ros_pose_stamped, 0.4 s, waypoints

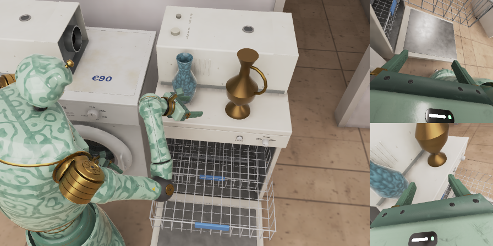R 611 -133 448, 86 -8 -50, -12 -99 -4, 81. L 284 22 23, 40 -68 -61, -78 -61 16, 110. Camera 17 -806 1420, 41 49 -77, 78 -63 1
right_pose: {position: {x: 0.6109, y: -0.1333, z: 0.4475}, orientation: {x: 0.864, y: -0.062, z: 0.499, w: 0.013}}
right_gripper: {position: 0.0810}
left_pose: {position: {x: 0.2839, y: 0.0222, z: 0.0230}, orientation: {x: 0.821, y: -0.361, z: 0.359, w: 0.258}}
left_gripper: {position: 0.1100}

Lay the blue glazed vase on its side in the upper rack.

right_pose: {position: {x: 0.6133, y: -0.0061, z: 0.5547}, orientation: {x: 0.904, y: 0.090, z: 0.416, w: -0.045}}
left_pose: {position: {x: 0.2838, y: 0.0223, z: 0.0228}, orientation: {x: 0.821, y: -0.361, z: 0.358, w: 0.258}}
